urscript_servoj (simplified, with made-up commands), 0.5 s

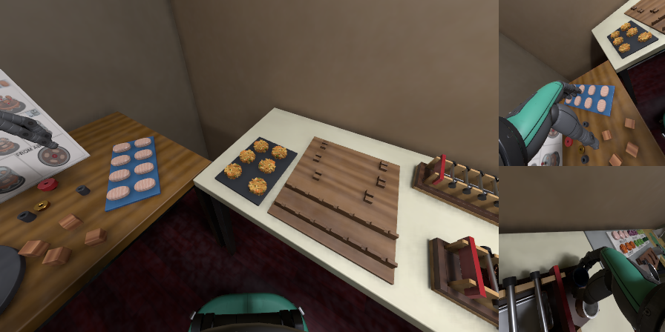R joints 65 107 -78 74 69 -55 69, 274 -813 46, 0 0 -100, 6 -100 0, 38, tips 15 20 125, 24 74 125, 7 73 125, -10 43 56, -22 41 51. L joints 70 123 -49 126 124 -60 -20, 346 394 220, 0 0 -100, -90 43 0, 96, tips 15 12 123, 21 -106 124, 4 -106 125, -13 -107 122, -28 -104 102. Torso joints 235. Base. Camera 143 -3 425, 67 -2 -74, -3 -100 0
right: servoj([1.1317, 1.8608, -1.3664, 1.2926, 1.1982, -0.9574, 1.2088])
right: rq_move(155)
right: set_thumb([0.015, 0.020, 0.125])
right: set_index([0.024, 0.074, 0.125])
right: set_middle([0.007, 0.073, 0.125])
right: set_ring([-0.010, 0.043, 0.056])
right: set_little([-0.022, 0.041, 0.051])
left: servoj([1.2185, 2.1543, -0.8485, 2.1952, 2.1705, -1.0389, -0.3422])
left: rq_move(0)
left: set_thumb([0.015, 0.012, 0.123])
left: set_index([0.021, -0.106, 0.124])
left: set_middle([0.004, -0.106, 0.125])
left: set_ring([-0.013, -0.107, 0.122])
left: set_little([-0.028, -0.104, 0.102])
set_torso([0.235])
set_base([0.000, 0.000, 0.0000])

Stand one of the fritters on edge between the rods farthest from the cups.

right: rq_move(117)
right: set_thumb([0.015, 0.013, 0.125])
right: set_index([0.024, 0.081, 0.125])
right: set_middle([0.007, 0.080, 0.125])
right: set_ring([-0.010, 0.041, 0.061])
right: set_little([-0.021, 0.040, 0.055])
set_base([0.000, 0.000, 0.0001])
